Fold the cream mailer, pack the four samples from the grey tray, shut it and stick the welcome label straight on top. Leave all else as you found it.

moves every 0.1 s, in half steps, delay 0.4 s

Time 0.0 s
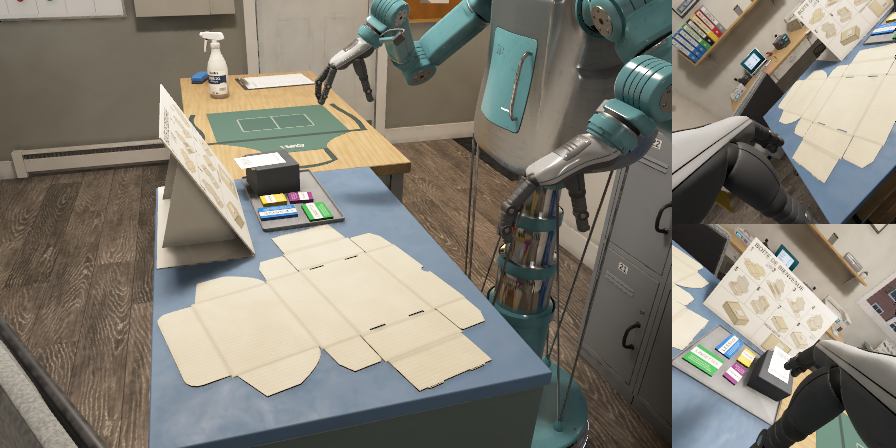C527 R506585589500600500401500483096t515488623i521606624m504606625e554577649 L574590429500600500599500517096t515512623i521394624m504394625e654576458

hold
B500503501
B499512502
B497524505
B495537507
B494547509
B494554511
B493559512
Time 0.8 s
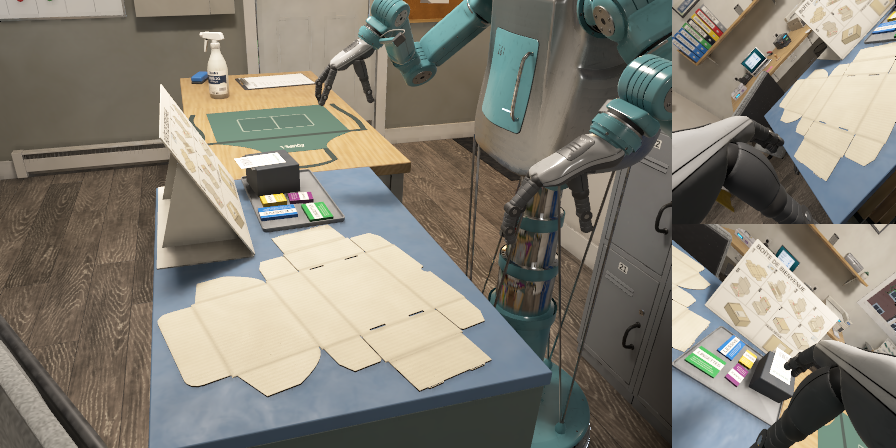C527 R506585586500600500401500483096t515488623i521606624m504606625e554577647 L575589426500600500598500517096t515512623i521394624m504394625e655576456

B492563513
B492564513
B492562513
B493558512
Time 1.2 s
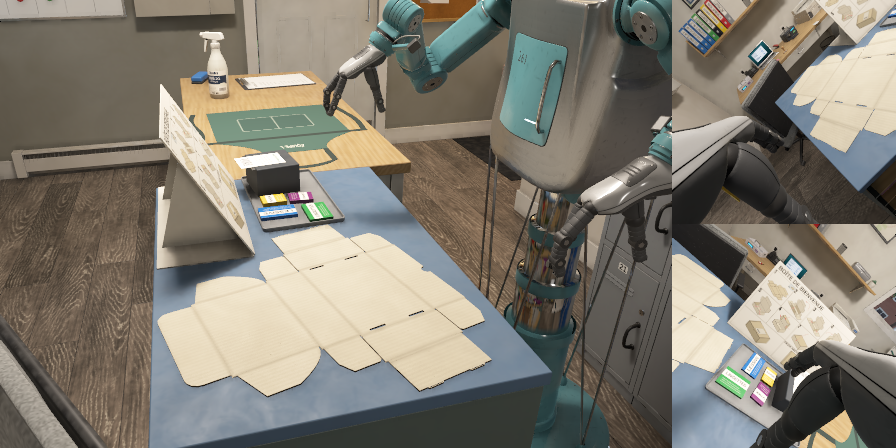C527 R513585558500600500402500479096t515488623i521606624m504606625e559577620 L587590401500600500598500521096t515512623i521394624m504394625e667576433

B494551510
B495543508
B496533507
B497522505
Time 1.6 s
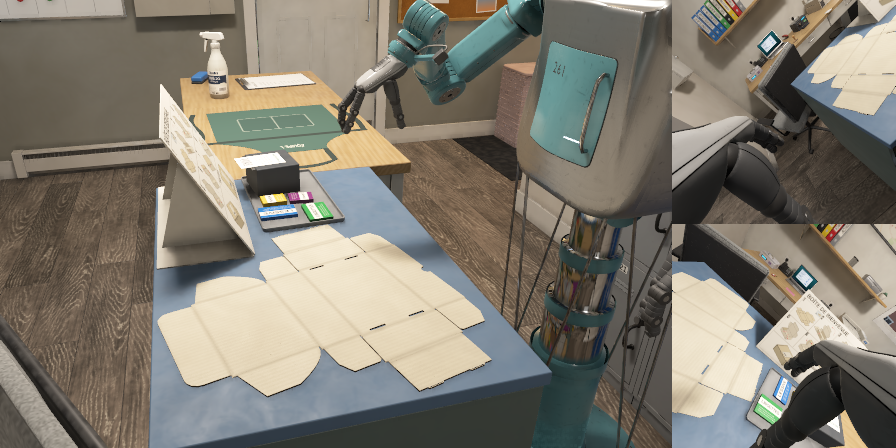C527 R521585530500600500403500476096t515488623i521606624m504606625e564577598 L600590376500600500597500524096t515512623i521394624m504394625e677576414

B499510502
hold
hold
hold
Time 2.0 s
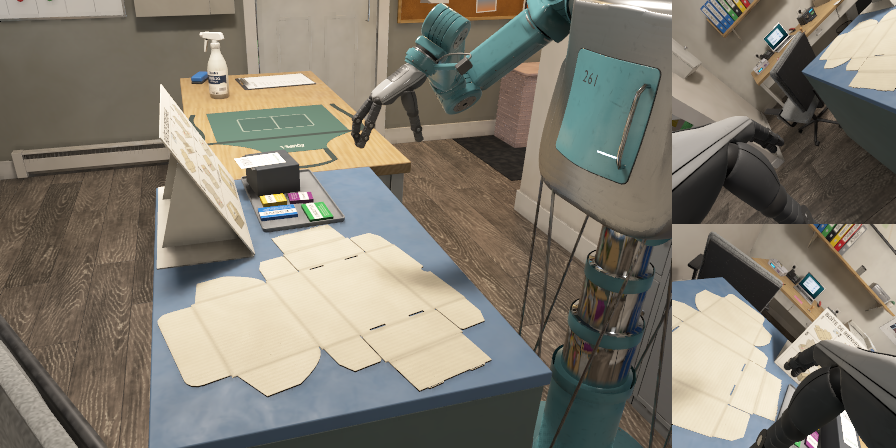C527 R527585511500600500404500474096t515488623i521606624m504606625e568577577 L610590358500600500596500526096t515512623i521394624m504394625e686576397

hold
hold
hold
hold
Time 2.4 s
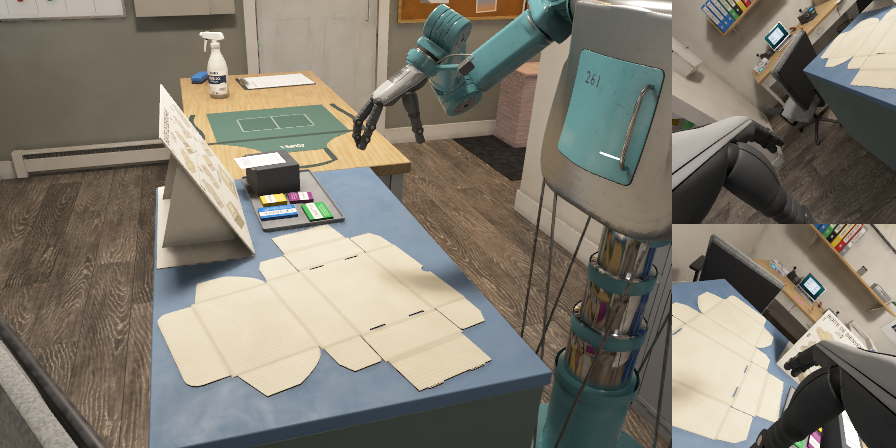C527 R527585510500600500404500474096t515488623i521606624m504606625e569577575 L610590358500600500596500527096t515512623i521394624m504394625e687576394

Lt502499500i500498499
Lt527482502i501494497m500494499
Lt554452492i503477487m500480496
Lt556425473i504467479m500466488
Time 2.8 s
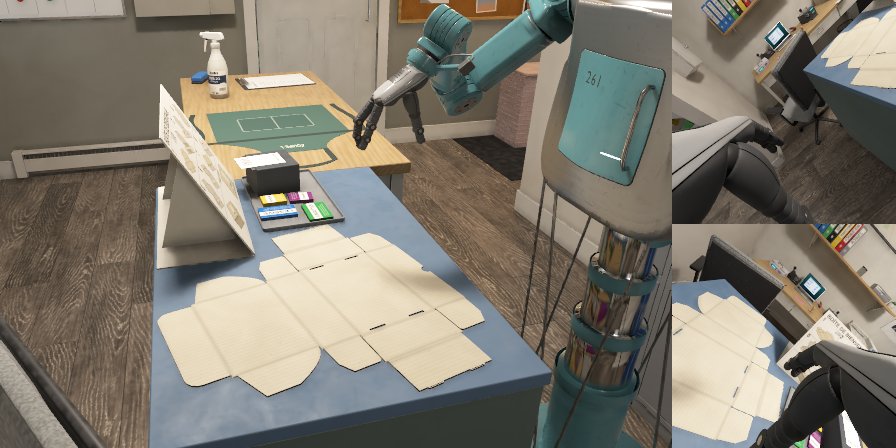C527 R527585510500600500404500474096t515488623i521606624m504606625e569577575 L611590358500600500596500527096t515512623i521394624m504394625e688576394

Lt524412456i505468475m500467484
Lt488428459i503479481m500479486
Li502492491m500490491
Lt488487493i500500499m500494494
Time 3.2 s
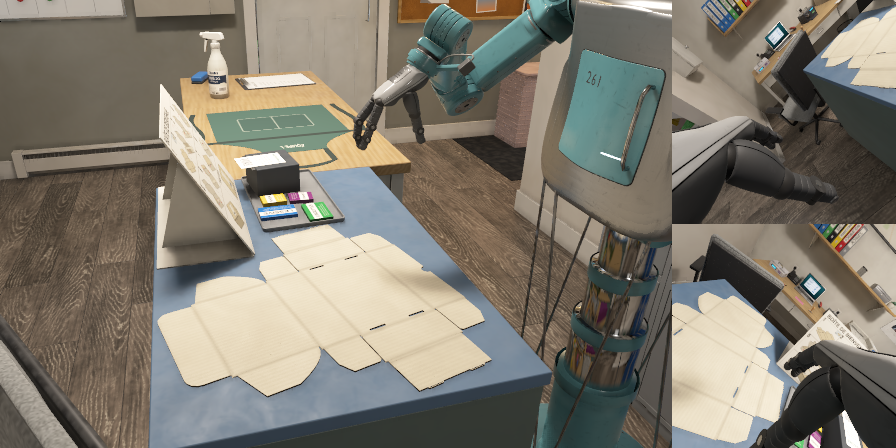C527 R527585510500600500404500474096t515488623i521606624m504606625e569577575 L611590358500600500596500527087t558483622i523383619m504379623e688576394

Lt495501504i501503503m500514510
Lt492509512i502514511m501564521
Lt484515516i503519513m501602491
Lt477519515i502520512m501587448
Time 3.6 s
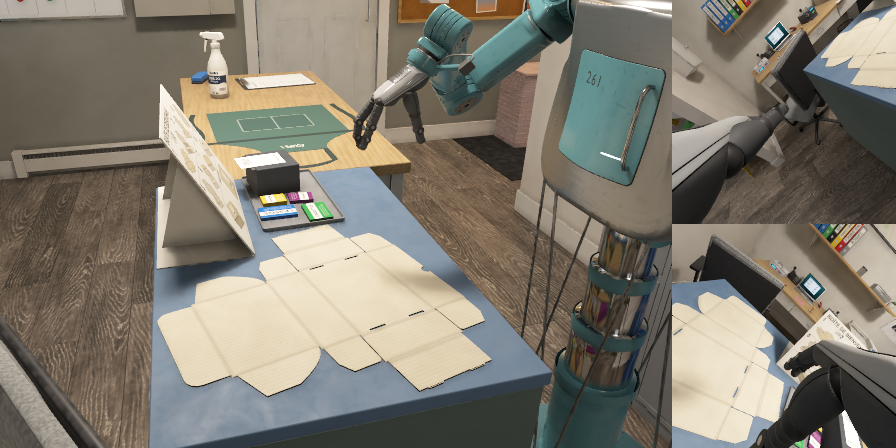C527 R527585510500600500404500474096t515488623i521606624m504606625e569577575 L611590358500600500596500527029t561399576i526360601m504350606e688576394

Lt480513507i501512506m500543443
Lt488507503
Lt495502500i500502500m500501492
Lt499502500i500499499m500499494
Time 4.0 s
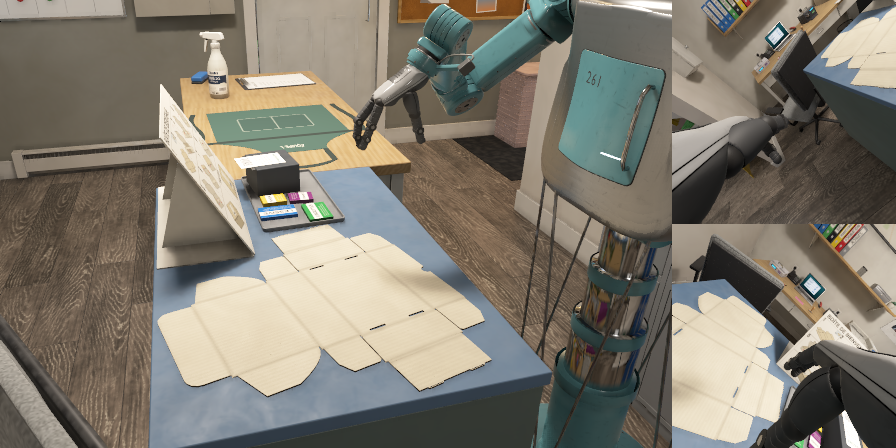C527 R527585510500600500404500474096t515488623i521606624m504606625e569577575 L611590358500600500596500527000t545414593i529383619m505453600e688576394

Rt502501500i500502499
Rt527518502i501506497m500506499
Rt554548492i503523487m500519496 Lt500501499
Rt556575473i504533479m500533488
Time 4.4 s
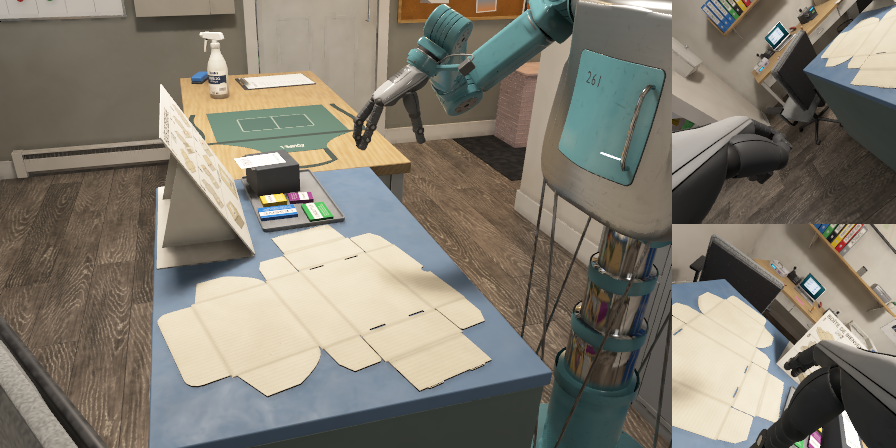C527 R527585510500600500404500474096t515488623i521606624m504606625e569577575 L611590358500600500596500527000t532420595i528393624m505461568e688576394

Rt524588456i505532475m500533484
Rt488572459i503521481m500522486
Ri502508491m500511491
Rt484515493i500500499m500505495
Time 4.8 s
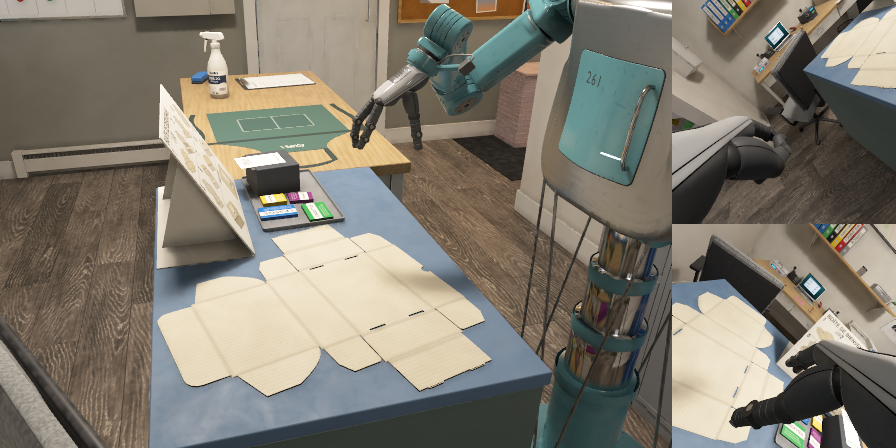C527 R527585510500600500404500474086t558517622i523617619m504620623e569577575 L611590358500600500596500527000t533422594i528393624m505459564e688576394

Rt493500504i501497503m500485510
Rt493491512i502486511m501431518
Rt486484516i503481513m501396485
Rt476480515i502480512m501415449
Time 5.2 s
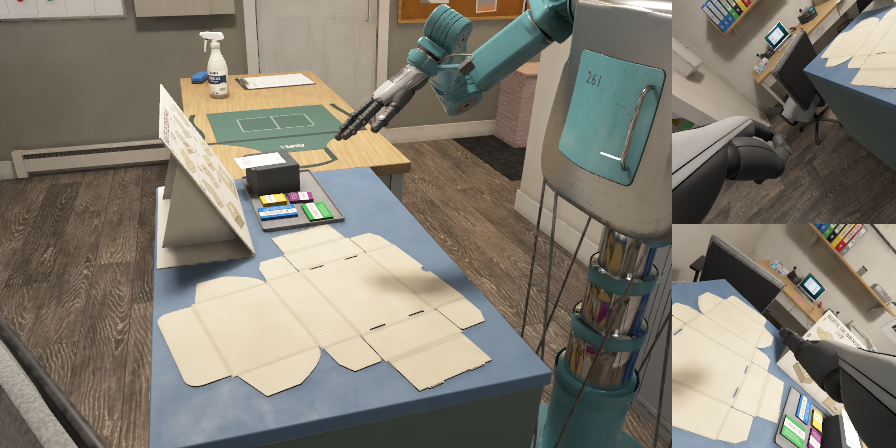C527 R527585510500600500404500474030t561601576i526641600m504649607e569577575 L611590358500600500596500527000t533422594i528393624m505459564e688576394

Rt478487507i501488506m500462443
Rt484495502i500493503
Rt489495499i501497500
Rt496493495i501500499m500500496
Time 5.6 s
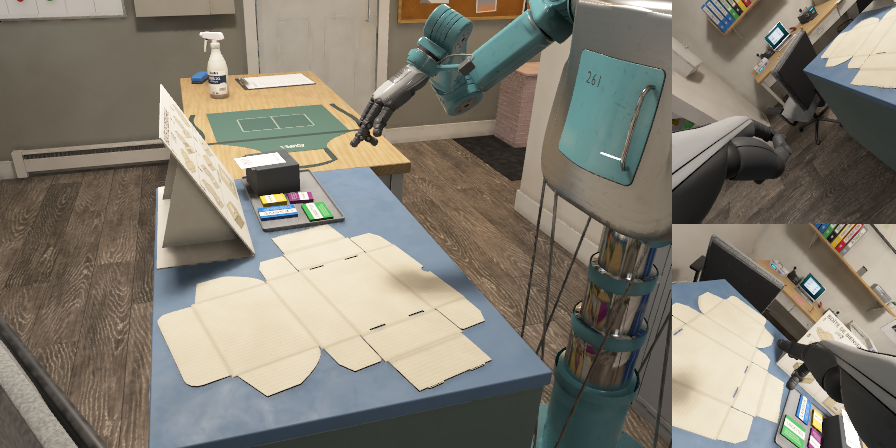C527 R527585510500600500404500474000t549584594i529617619m505546596e569577575 L611590358500600500596500527000t533422594i528393624m505459564e688576394

R500504503t498494497i501501499 L487504510
R497514512t500498500 L459512535
R495522519500500503500t500499500 L431518557500500503500
R496528524t500499500 L420520566
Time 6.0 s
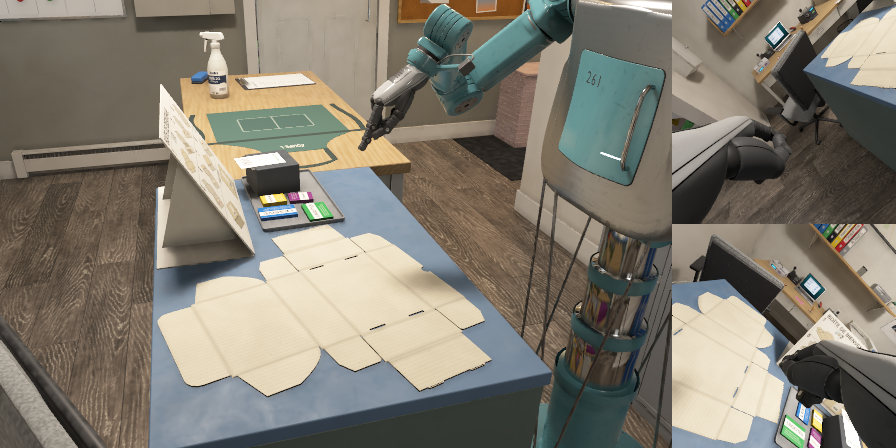C527 R527585510500600500404500474000t534584597i528608623m505540565e569577575 L611590358500600500596500527000t533422594i528393624m505459564e688576394

R496528524500500503500t499498499 L420520566500500503500
R496526524500500503500 L420522566498500504500
R495526522 L421522568
R495528522498500504500t500500499 L419522569501500504500e436526500
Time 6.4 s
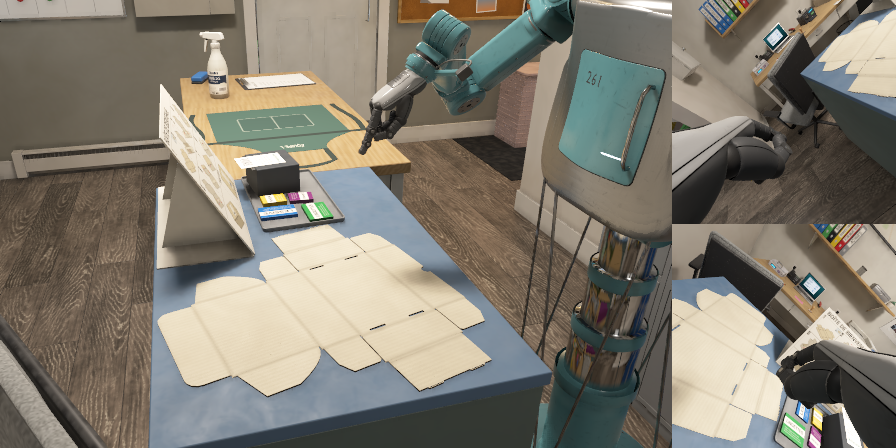C527 R526589513499600500404499474000t533579596i528606624m505540564e572578579 L599593367499600500596501527000t533422594i528393624m505459564e683578393

R495528522 L420520566501502504500e429530507
R496526524 L420522566
R496526524500500503500 L420522566500500503500
R496528521 L420522566498500504500
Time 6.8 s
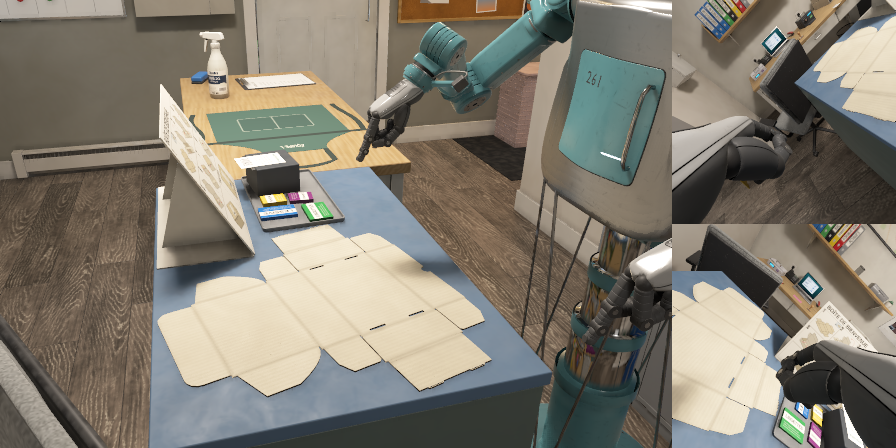C527 R525595518497600499404497474000t533578595i528606624m505540564e577578585 L582598381497600499596503527000t533422594i528393624m505459564e671582391

R496526521500500503500 L421522568
R495526522 L421522568501500504500
R496526524498500504500 L420520566501500504500
R496528524 L420520566
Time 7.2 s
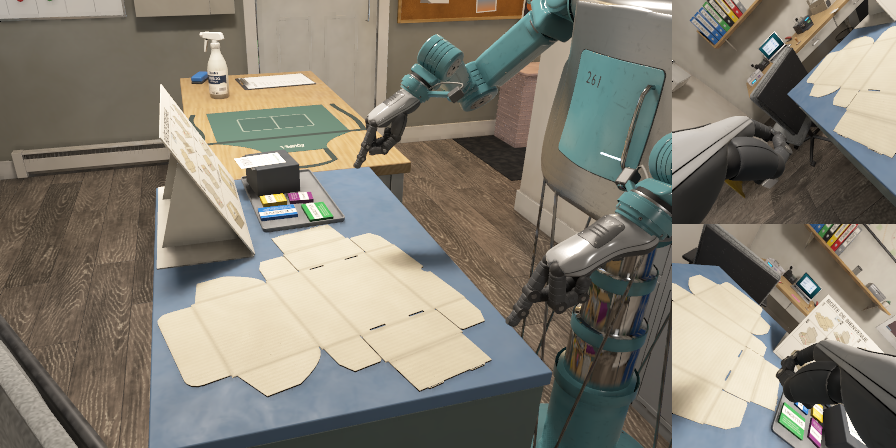C527 R524600522495600499404495474000t533578594i528606624m505540564e582578591 L565602395496600498596505527000t533422594i528393624m505459564e655588395

R496528524 L420522566498500504500
R495526522500500503500 L420522566
R496522518 L432518556498502504500
R499512511 L462510533
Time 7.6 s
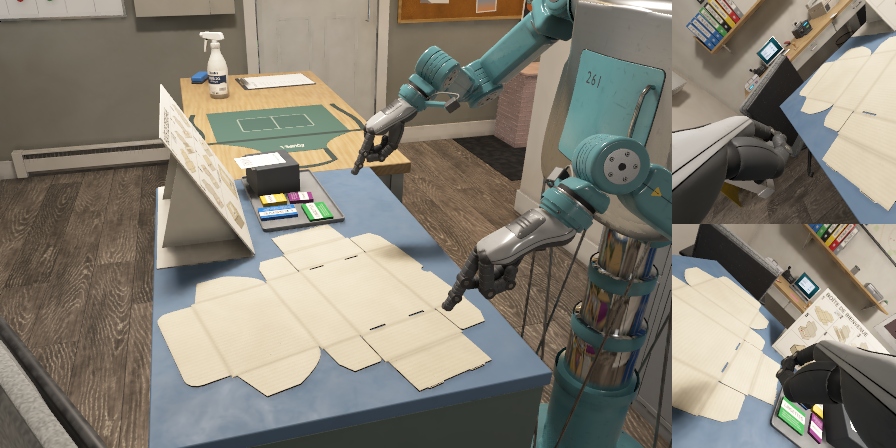C527 R523605527493600498404493474000t533578594i528606624m505540564e585578594 L550606407494600498596506527000t533422594i528393624m505459564e643591401

hold
L500500500501500502500
L502500499
R499502498
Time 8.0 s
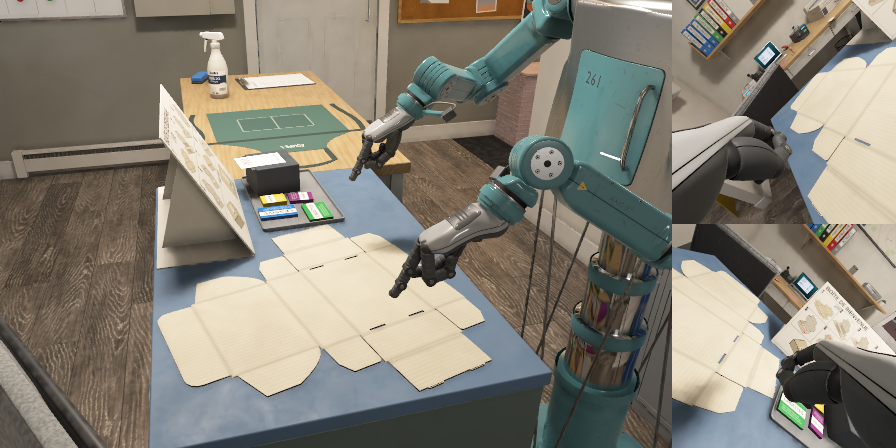C527 R522610531492600498404492474000t533578594i528606624m505540564e590577599 L535610420492600497596508526000t533422594i528393624m505459564e628592411

R499508498e503512498 L502508499e502510506
R500522500e507532492 L502524499e501526512
R500540500e510550490 L500540500e500544513
R500552500e511560489 L498552501e500552513
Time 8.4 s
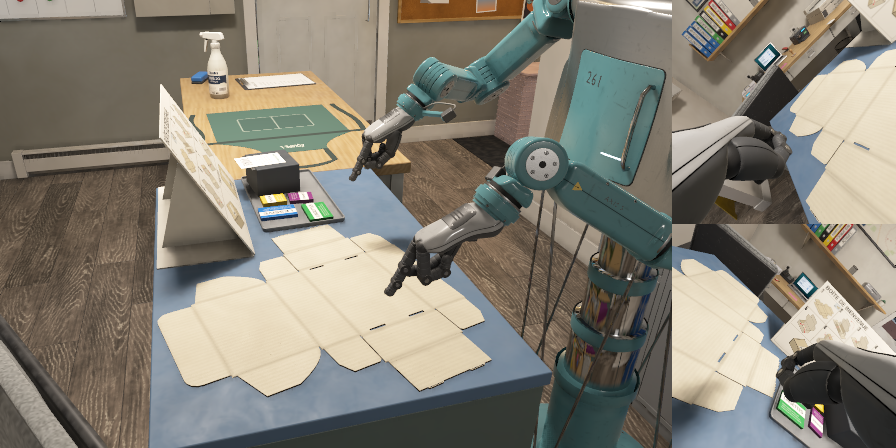C527 R522610531492600498404492474000t533578594i528606624m505540564e590577599 L535610420492600498596509526000t533422594i528393624m505459564e628592411

R500556500e511562489 L498556501e500554513
R500552500e510558490 L500550500e500552510
R500544500e505554491 L502544499e498548507
R500540500e504552492 L500542500e498548507
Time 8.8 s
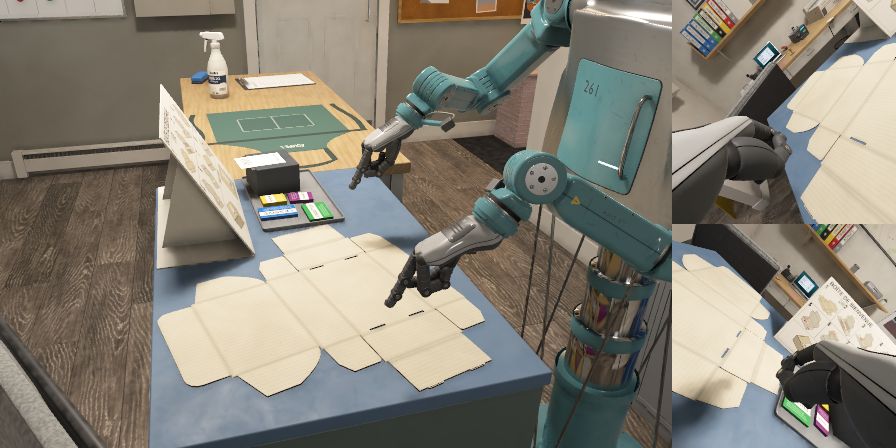C527 R522618531492600498404492474000t533578594i528606624m505540564e592586597 L535618420492600498596509526000t533422594i528393624m505459564e629600414

R500540500e505554491 L500542500e496548508
R500532500e503554490 L500532500e492548509
R500518500e501542492 L500516500e492536509
R500504500e502520493
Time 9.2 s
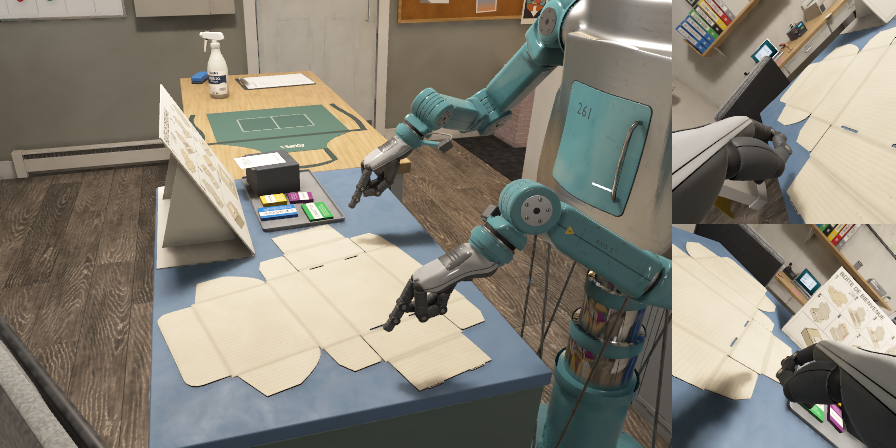C527 R522626531492600498404491474000t533578594i528606624m505540564e593595595 L535627420492600498596509526000t533422594i528393624m505459564e629608415

hold
hold
hold
hold
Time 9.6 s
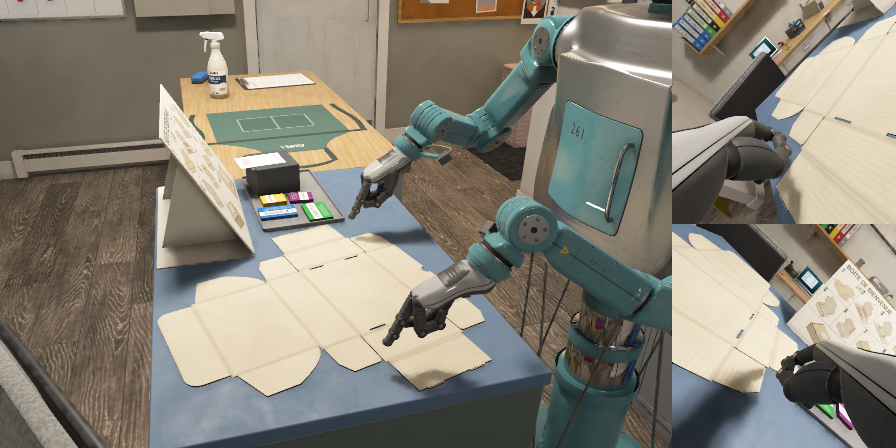C527 R522632531492600498404491474000t533578594i528606624m505540564e594606593 L535632420492600498596509526000t533422594i528393624m505459564e627618417

R502524499 L503524500e511502489
R502546499 L503544500e520500477
R502552499498502501500 L503550498e520502484
R500542500 L502542499e515502496
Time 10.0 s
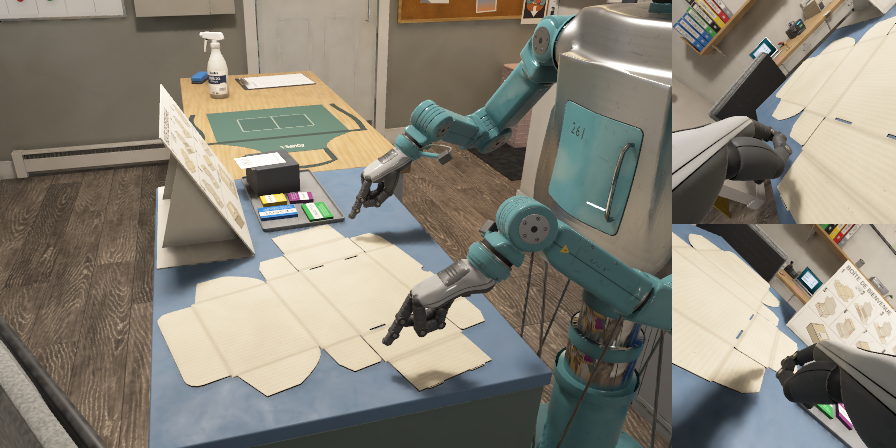C527 R522632531492600498404491474000t533578594i528606624m505540564e594606593 L535632420492600498596509526000t533422594i528393624m505459564e628617417

R500534500500500500500 L501534502e511502501
R500524500 L501526502
R500514500 Li501497498
Ri500504498 L502512499i501497498
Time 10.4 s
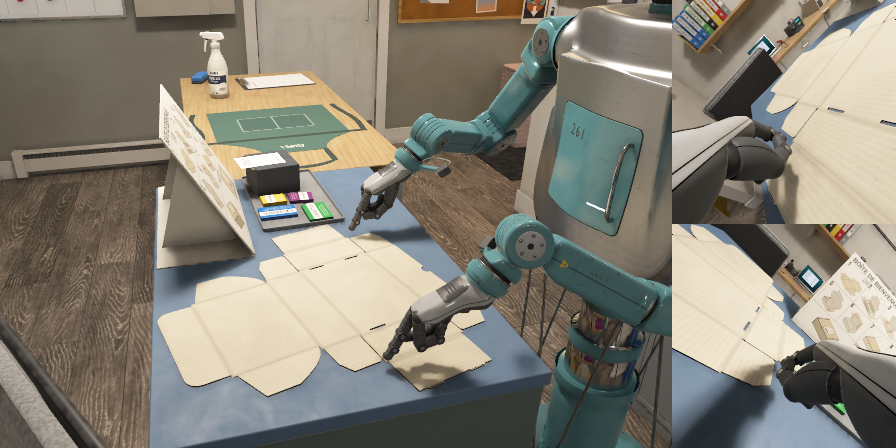C527 R522640530491600497404491474000t533578594i528606624m505540564e597607592 L535640419492600498596509526000t533422594i528393624m505459564e630618415

Ri501504497 Li501497498
Ri501504497 Li501497497
Ri501504496
R498506497i501504496 L500506503i501498496
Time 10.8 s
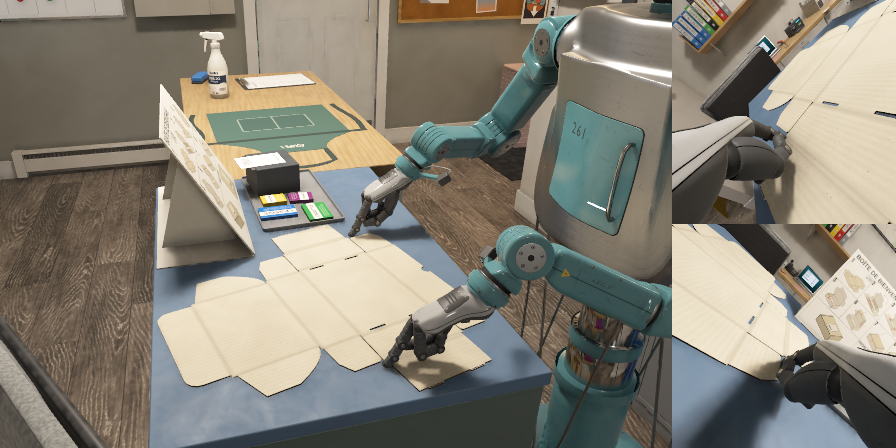C527 R522643530490599497404490474000t533578594i528607624m505540564e599608592 L536643420490599497596510526000t533422594i528392623m505459564e633618415

R497504492i501503496 L501502507i501499497
R500500490i501503496 L499500508i501499497
R504498492i501501497 L497498502i501501500
R511498491 L492498493502500499500
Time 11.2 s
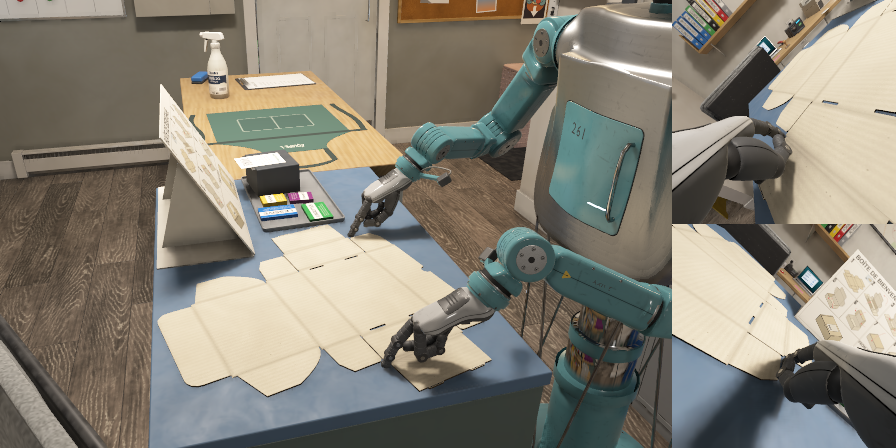C527 R522643530490599497404490474000t533578594i528609622m505540564e599608592 L536643420490599497596510526000t533422594i529390621m505459564e633618415

R518500488 L486498486
R528500483i500500501 L481500479i500501501
R534500481i499498503 L477502477i499500501
R535500480 L477500477i500495499
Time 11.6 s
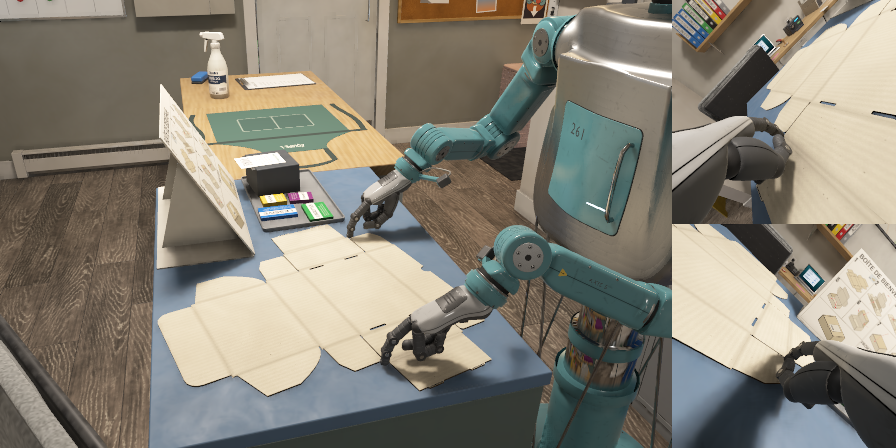C527 R523643529491600498404491474000t533578594i529612617m505540564e598609591 L535643420491600498596509526000t533422594i529389618m505459564e632618415

R535502477 L477500477i499496500
R534502476i500498502 L475500479i499499501
R532502480i500497502 L478500482i499505503
R525502483i501497502 L484500487i500504502
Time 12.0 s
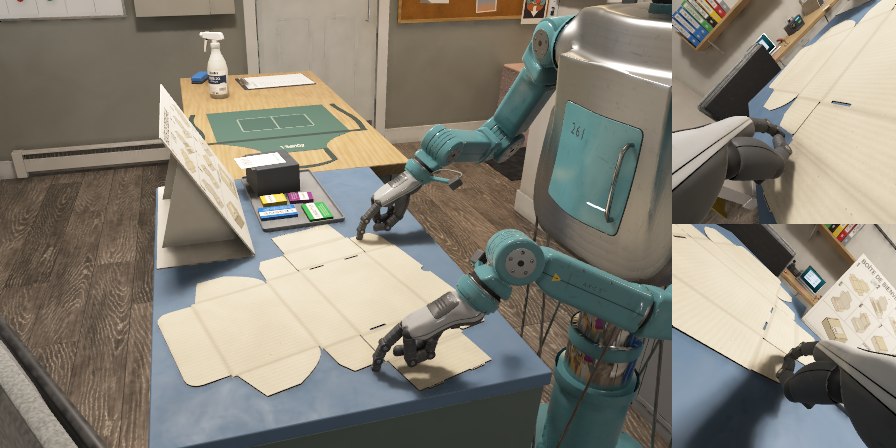C527 R528643525491600498404491474000t533578594i529612619m505540564e601610589 L531643417492600498596509526000t533422594i530389619m505459564e629617414

R517502489i501497502 L490502490i500504502
R511502494i501496502 L492502493
R507500502i500496502 L493500491
R494486505i500496502 L491484489496498498500
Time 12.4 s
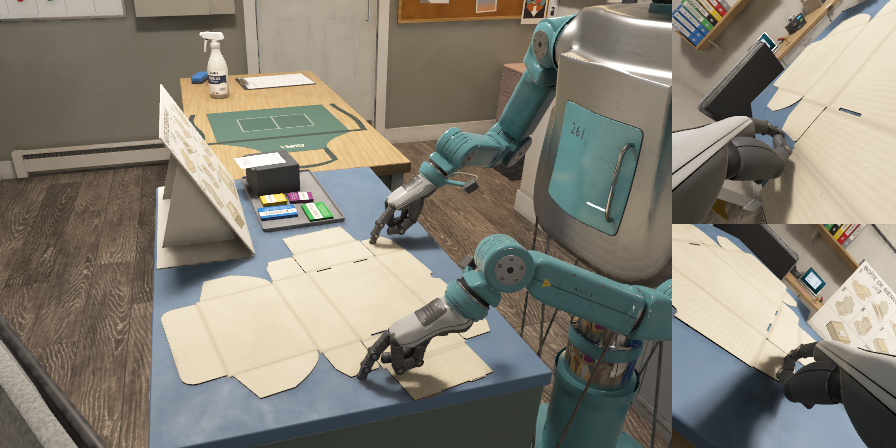C527 R535643521491600497404490474000t533578594i528612620m505540564e605612587 L527643412491600498596509526000t533422594i529388621m505459564e625615412

R472466500504500499500i500496502 L486460488489498496500i499500499
R443458489507500502500i500498501 L477448493482500494500
R420470479508500501500i500501499 L471456492475500491500i500499499
R406486475510500503500i500502499 L477474493478500495500i500499500
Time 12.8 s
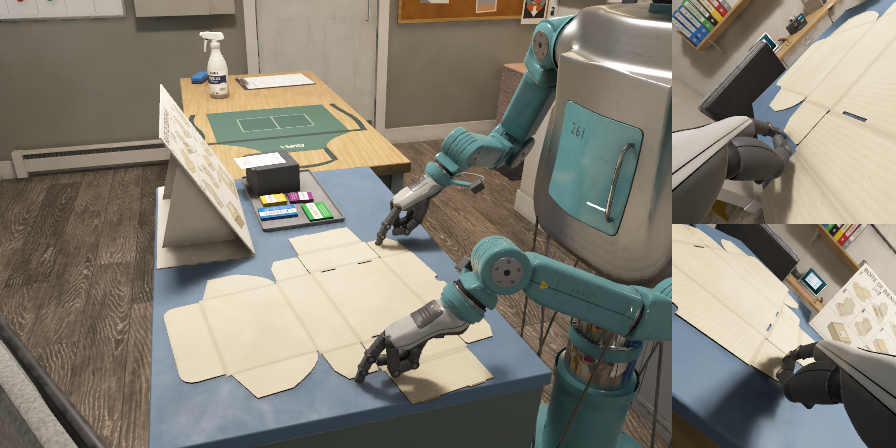C527 R537642520491600497404491474000t533578594i529609622m505540564e606613586 L525642410492600497596509526000t533422594i529391622m505459564e623614411

R403490474510500503500 L488488497488500497500
R406490475511500504500
R405490473511500504500
R405490473510500503500e429474452
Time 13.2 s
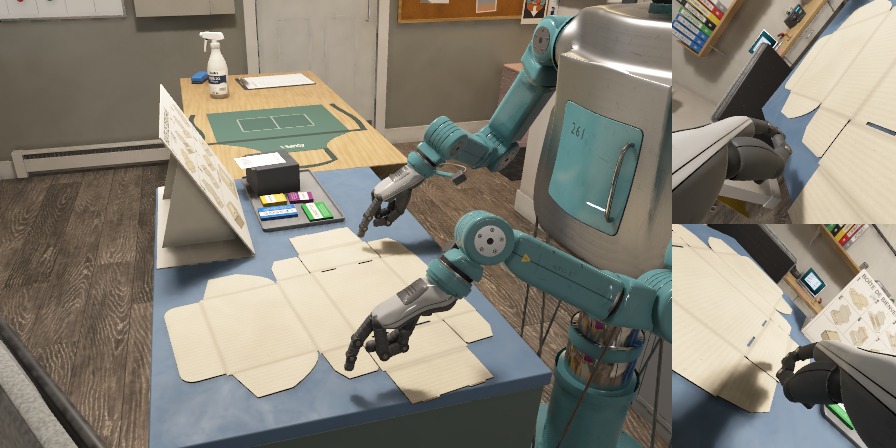C527 R524636518491600502404491474000t533578594i529608622m505540564e596613581 L521634408496599484596508525000t533422594i529391621m505459564e616611411

R405490473508500504500
R425492480507500505500
R463496489
hold
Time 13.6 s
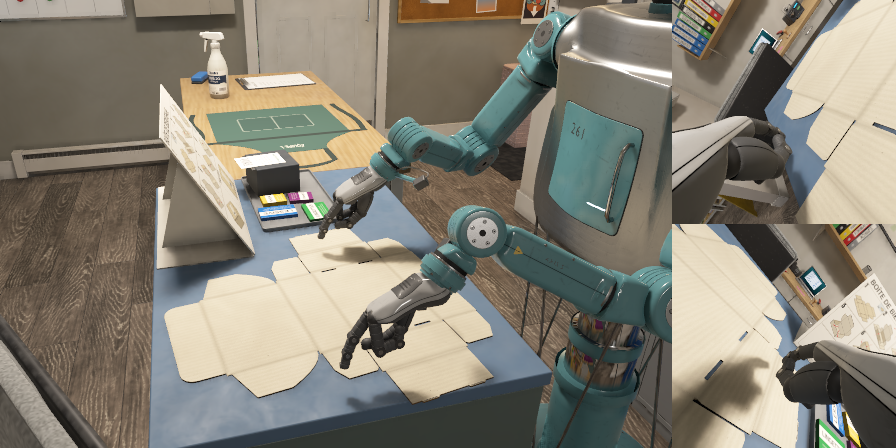C527 R505634513489599510404492473000t533578594i529609622m505540564e580611569 L520633408497598481596508525000t533422594i529390621m505459564e613610411

hold
R500502500500500500500
hold
R500500500
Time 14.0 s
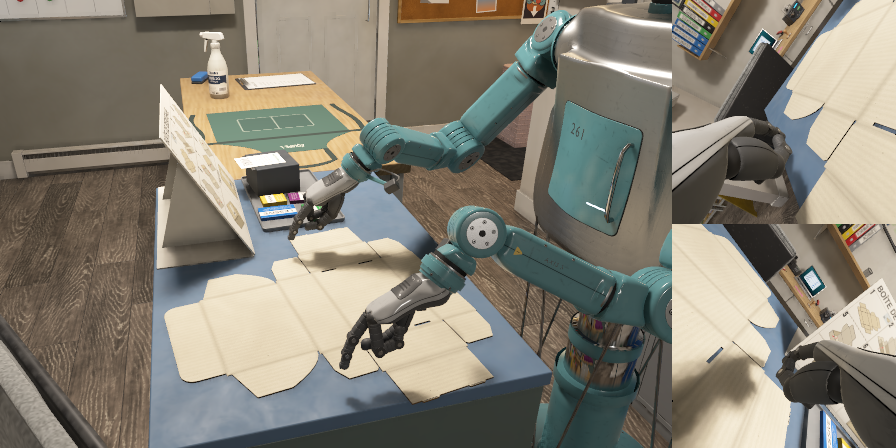C527 R492633509487598514404491473000t533578594i529609622m505540564e570606561 L520633408496598481596508525000t533422594i529390621m505459564e613610411

L507500502
R500504503494500499500 L539504517504500502500
R500510503488500497500 L574506533507500502500
R502512503486500496500 L595508540508500501500
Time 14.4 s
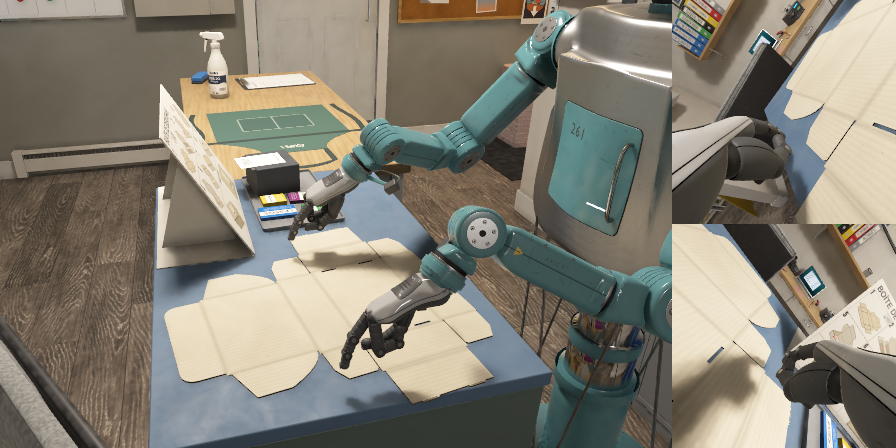C527 R492633509487598514404491473000t533578594i529609622m505540564e570606561 L520633408496598481596508525000t533422594i529390621m505459564e613610411

R502514503486500496500 L596508541508500501500
R502518503486500496500 L598510543510500503500
R502520503488500497500 L598510543510500503500
R502520503490500497500 L598508543510500500500
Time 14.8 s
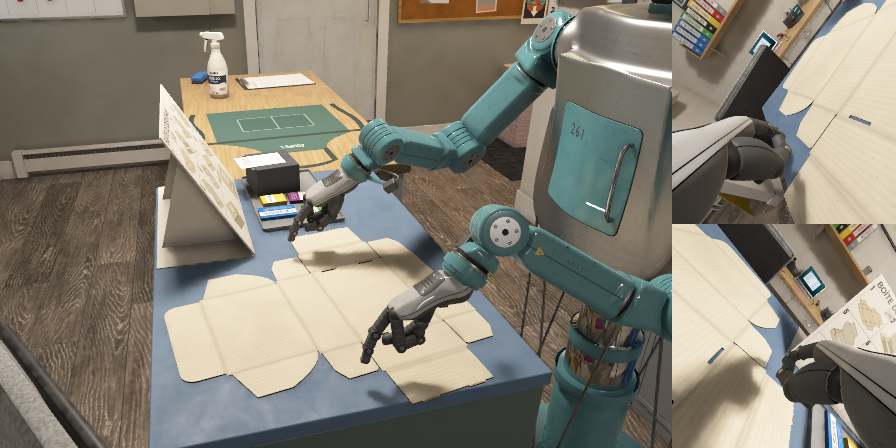C527 R493634510489599508404491473000t533578594i529609622m505540564e571607563 L532634414495599485596509525000t533422594i529390621m505459564e624615412

R501518502493500498500 L595508542510500500500e589504506
R500518500 L589508539508500501500
R502518499 L581510535508500501500
R502514499 L560520527
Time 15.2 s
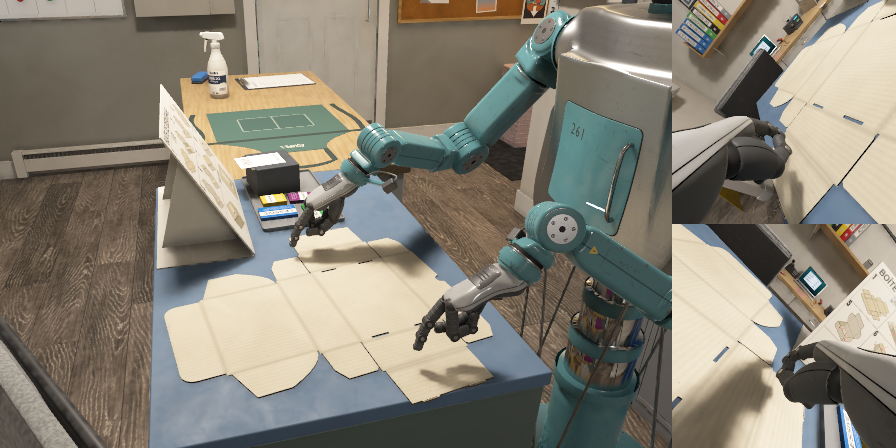C527 R493638510491600499404491474000t533578594i529609622m505540564e573608565 L552635422493599492596509526000t533422594i529390621m505459564e643619414

R500512500 L536530517504500499500
R500512500 L517532509
R500510500 L505530503
R504506499 L497518502
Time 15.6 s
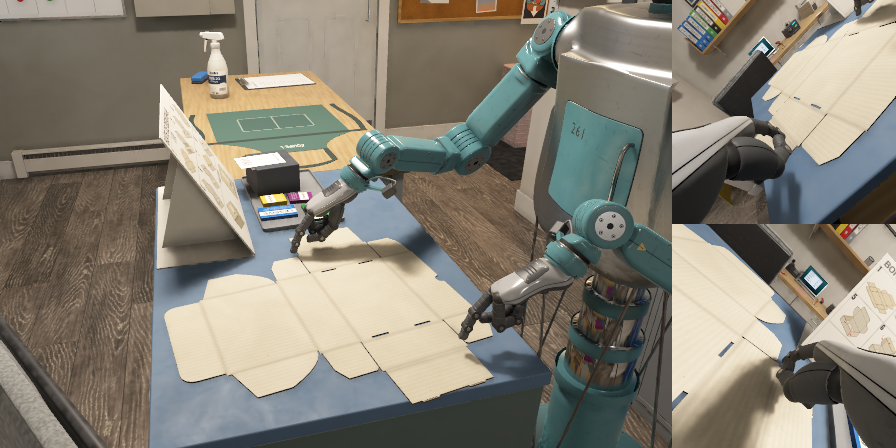C527 R493641510492600498404492474000t533578594i529609622m505540564e574609565 L568637429492600497596509526000t533422594i529390621m505459564e657619415

R508504497500500500500 L490508503
R508504497i499500500 L489504499
R506502498i500499500 L489504493
R507502499 L490504485
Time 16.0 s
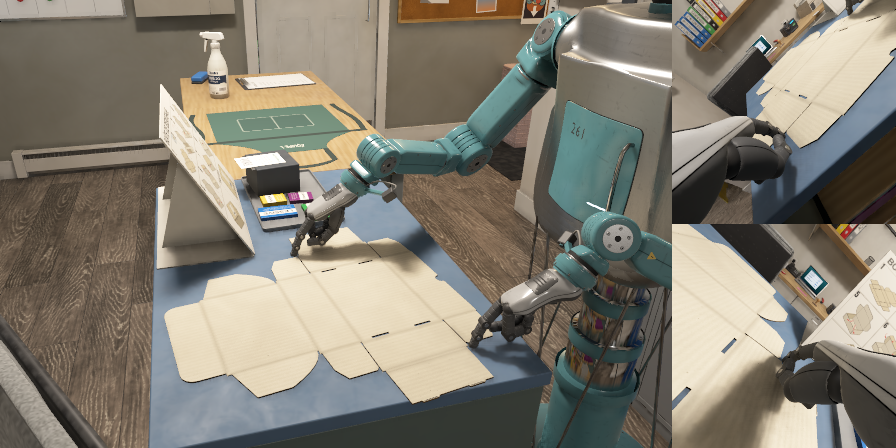C527 R493643510492600497404491474000t533578594i529610622m505540564e575609565 L571643431492600498596509526000t533422594i529390621m505459564e665617416

R510502500 L488504479
R513502500i501497501 L483504472i500498499
R513500500i501496501 L482504471
R513500500 L482504471
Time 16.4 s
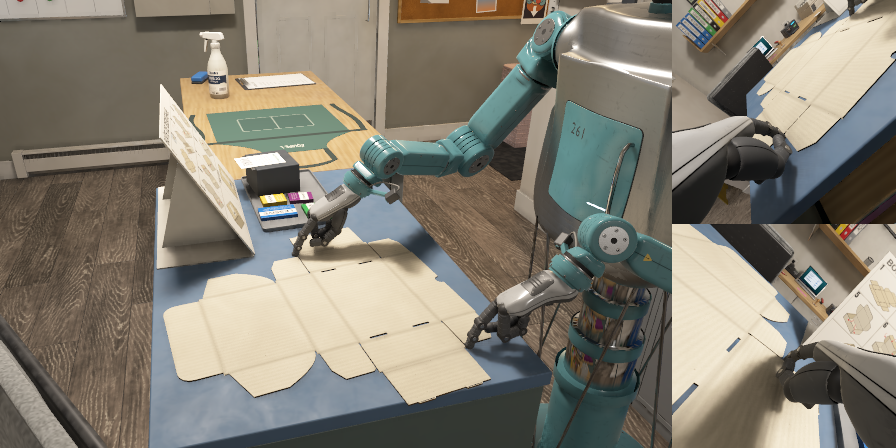C527 R495643509491600497404491474000t533578594i528612621m505540564e576610565 L569643430491600498596509526000t533422594i529391622m505459564e664618416

R512502499i501496501 L485502474i500499500
R507502499i501496501 L488502482
R504500499i501496502 L492502486
R500498503 L500500490
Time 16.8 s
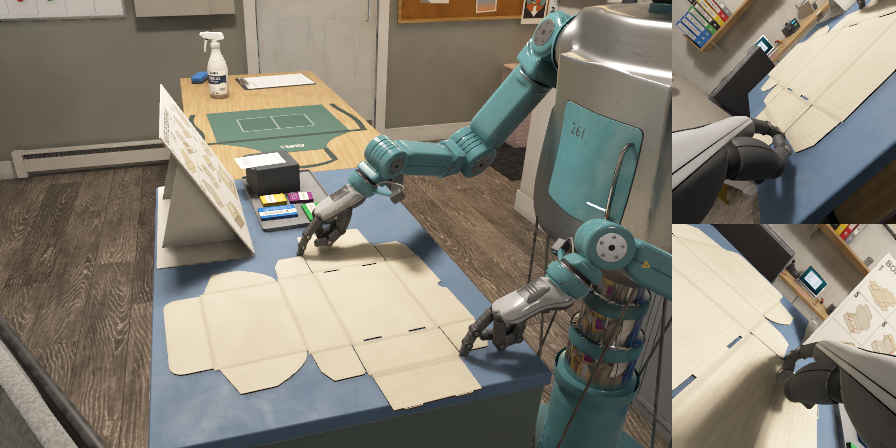C527 R497643509491600497404491474000t533578594i528611621m505540564e578611566 L566643425491600498596509526000t533422594i529390621m505459564e662617413

R492492503i501496502 L501494492
R484470502507500502500i500497501 L486474488496500498500
R479448499514500504500 L459456484494500499500
R473448495522500505500i499502499 L433462479493500498500i500501500
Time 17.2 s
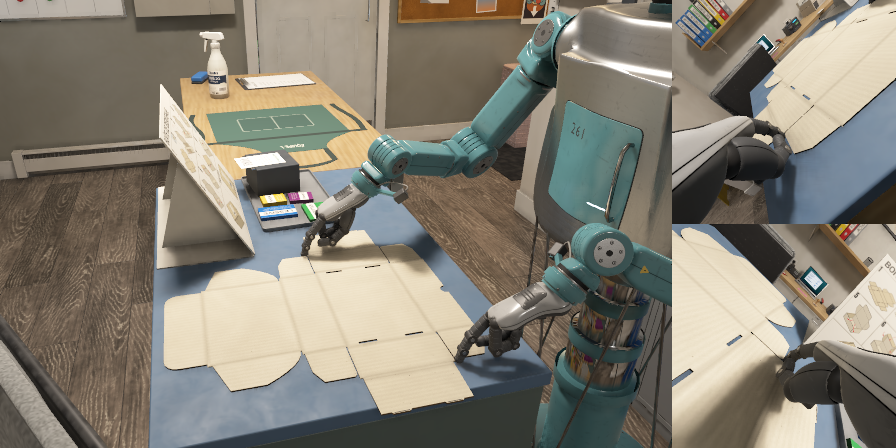C527 R499643509491600497404491474000t533578594i529610621m505540564e579611566 L564643422491600498596509526000t533422594i529390621m505459564e660617411

R472464494525500506500i500503499 L415480476492500496500
R482482494518500504500i500503499 L405488473490500497500
L403490474489500499500
R500500500 L405490473489500499500
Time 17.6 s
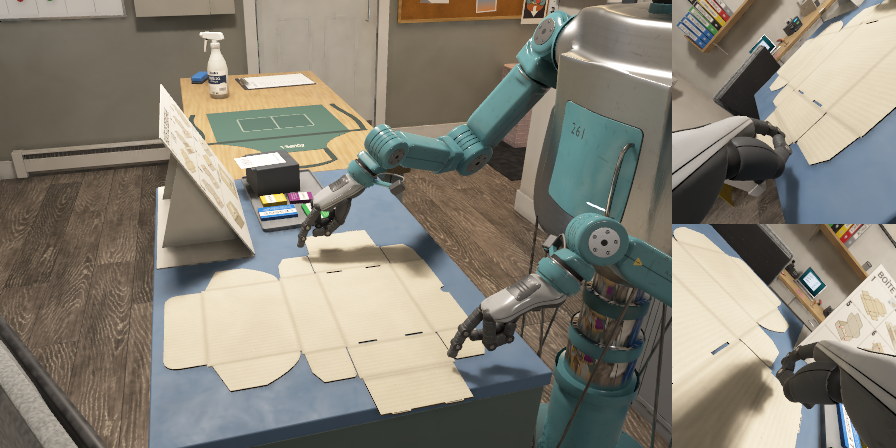C527 R495636510489599504404491474000t533578594i529607622m505540564e575609565 L559637419492600496596509526000t533422594i529389621m505459564e654617409

L405490473489500499500
L405490473490500497500
L410492477490500497500
L443494486
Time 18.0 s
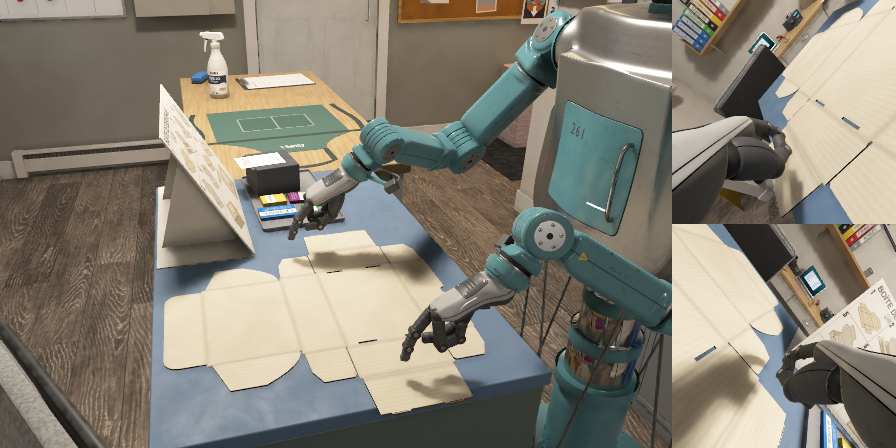C527 R492633509488598514404492473000t533578594i529610621m505540564e570607561 L537635413495599487596508525000t533422594i529390621m505459564e629615409

L478498495
hold
hold
hold
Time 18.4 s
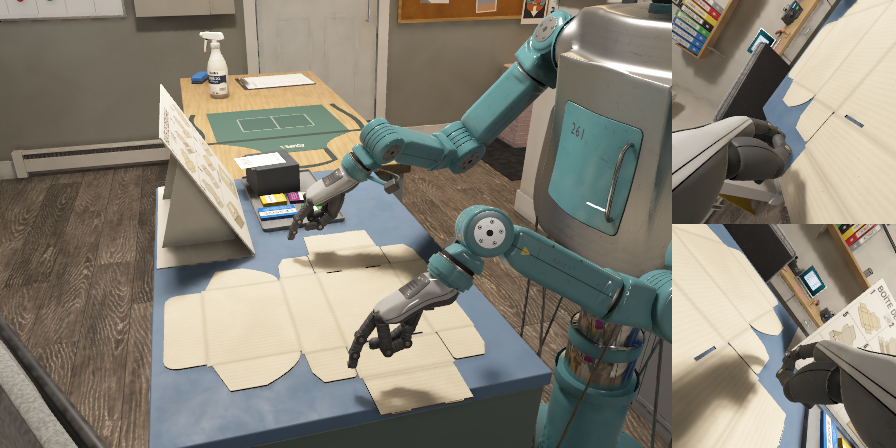C527 R492633509487598514404492473000t533578594i529610621m505540564e570607561 L520633408497598482597507525000t533422594i529390621m505459564e613610410

R501526502 L498526504
R502550503 L496550508
R502556503 L498556507
R500542500 L498542504498502501500
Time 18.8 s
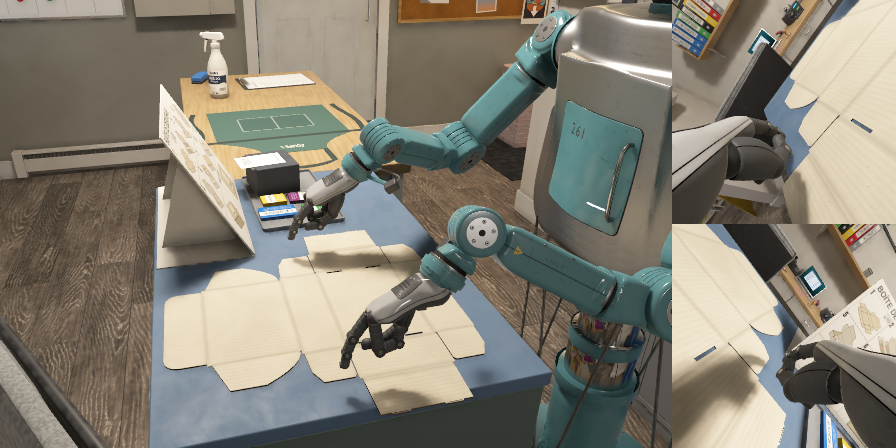C527 R492633509487598514404492473000t533578594i529610621m505540564e570607561 L520633408497598481597508525000t533422594i529390621m505459564e613610410

R502524493 L499524508
R504508486 L497508512e498500501
R507504479500500500500 L497506512502500499500
R506504475 Li501502501
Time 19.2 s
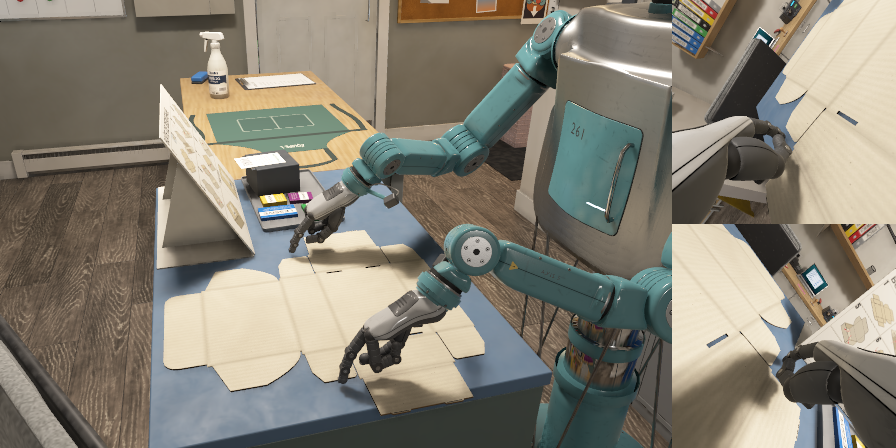C527 R493641510488598514404492473000t533578594i529610621m505540564e572608561 L519641409497598481597508525000t533422594i529390621m505459564e615611412

R505504481498500497500i501498501
R503504488492500496500 Li502503501
R502506493479498493500 Li503503502
R502508496469496489500e508502527
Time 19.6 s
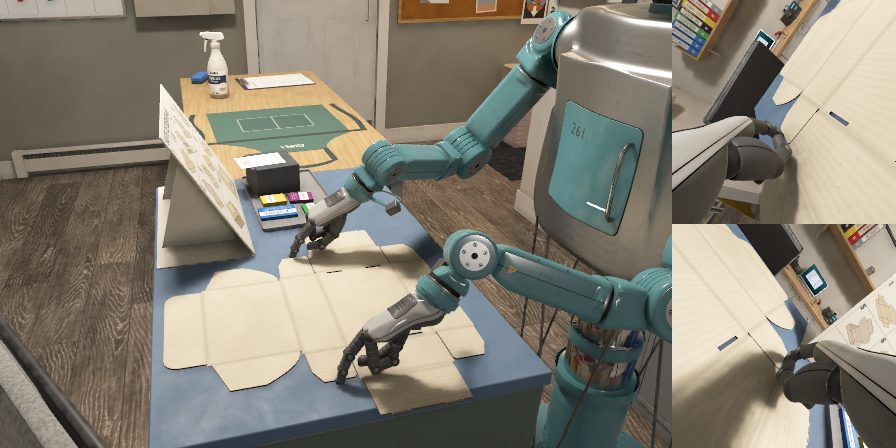C527 R493643507486598514404490474000t533578594i527611621m505540564e573609559 L519643411495598481596510525000t533422594i527389620m505459564e615611412

R503508498463496489500e509502531 Li504503501
R503508498462498487500 Li505501500
R503508498462496487500i505498501 L500506503i505501500
R502506496462496487500i506497501 Li505503501
